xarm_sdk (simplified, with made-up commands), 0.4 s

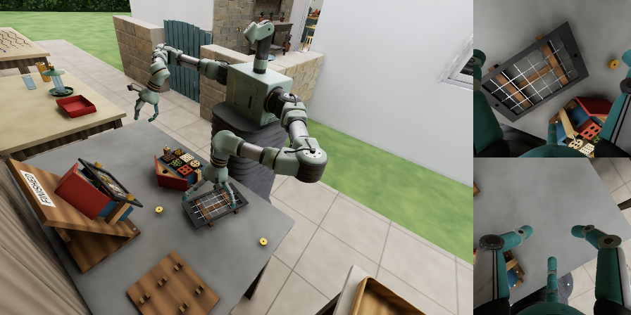R 495 -308 174, 46 -10 -88, -73 -61 -31, 70, tips 0 -43 147, 37 22 147, -37 22 147. L 467 252 90, 24 2 -97, 97 -10 23, 142, tips 0 106 130, 89 -52 133, -90 -52 133. Base. Camera 797 693 738, -56 -54 -63, -76 64 11
right.set_servo_cartesian([495.4, -307.7, 173.7, -160.8, -20.7, -57.1])
right.set_gripper_position(421)
right.move_thumb(0.0, -43.2, 146.7)
right.move_index(37.4, 21.6, 146.7)
right.move_middle(-37.3, 21.7, 146.9)
left.set_servo_cartesian([467.4, 252.1, 89.8, 166.4, -2.4, 84.7])
left.set_gripper_position(850)
left.move_thumb(0.0, 105.6, 129.9)
left.move_index(89.4, -51.6, 132.9)
left.move_middle(-89.8, -51.8, 132.7)
base.move(0.0, 0.0, 0.0)

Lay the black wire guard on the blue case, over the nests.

right.set_servo_cartesian([496.4, -307.8, 173.1, -160.8, -20.7, -57.0])
right.set_gripper_position(425)
right.move_thumb(0.0, -43.4, 146.7)
right.move_index(38.1, 22.0, 146.5)
right.move_middle(-37.4, 21.8, 146.9)
left.set_servo_cartesian([487.0, 253.1, 25.6, 179.8, 0.0, 84.2])
left.move_thumb(0.0, 97.9, 136.1)
left.move_index(83.1, -47.8, 137.7)
left.move_middle(-83.4, -48.0, 137.5)
base.move(0.1, 0.0, 0.0)
